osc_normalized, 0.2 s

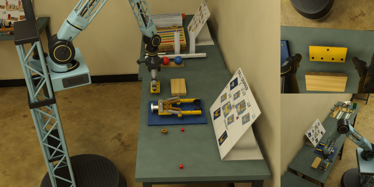R 585 28 66, 0 -1 -100, 36 93 -1, 148, tips 0 -87 176, 30 125 157, 0 84 178, -30 123 159. Camera -23 -1739 1113, 24 82 -52, 95 -32 -7

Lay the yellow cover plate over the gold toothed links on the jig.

[0.012, 0.006, -0.045, 0.000, 0.000, 0.000, -0.94, 0.000, 0.000, 0.000, 0.000, 0.000, 0.000, 0.000, 0.000, 0.000, 0.000, 0.000, 0.000]
